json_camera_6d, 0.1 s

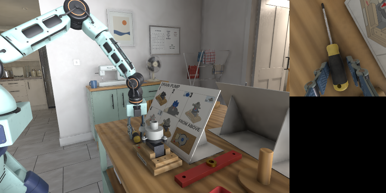R -43 190 817, 0 92 39, 98 -8 20, 44. Base. Camera 374, -4 -98 -20
{"arm": {"position": [-0.043, 0.190, 0.817], "rotation": [-0.219, -0.380, 0.898, 0.976, -0.083, 0.203], "gripper": 0.044}, "base": [0.000, 0.000, 0.000]}

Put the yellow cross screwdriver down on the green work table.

{"arm": {"position": [-0.044, 0.145, 0.807], "rotation": [-0.220, -0.381, 0.898, 0.976, -0.085, 0.203], "gripper": 0.044}, "base": [0.000, 0.000, 0.000]}
